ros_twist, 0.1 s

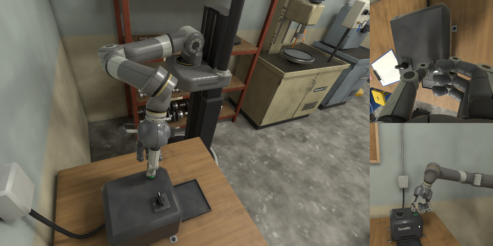R 414 538 174, 21 32 -92, -10 -93 -35, 0, tips 0 0 176, 30 14 132, 0 14 132, -30 14 132. Camera 499 904 715, -35 -67 -66, -92 39 9

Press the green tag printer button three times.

twist: {linear: {x: 0.000, y: 0.000, z: 0.000}, angular: {x: 0.00, y: 0.00, z: 0.00}}
gripper: {position: 0.000}
thumb: {thumb_x: 0.000, thumb_y: 0.000, thumb_z: 0.000}
index: {index_x: 0.000, index_y: 0.000, index_z: 0.000}
middle: {middle_x: 0.000, middle_y: 0.000, middle_z: 0.000}
ring: {ring_x: 0.000, ring_y: 0.000, ring_z: 0.000}
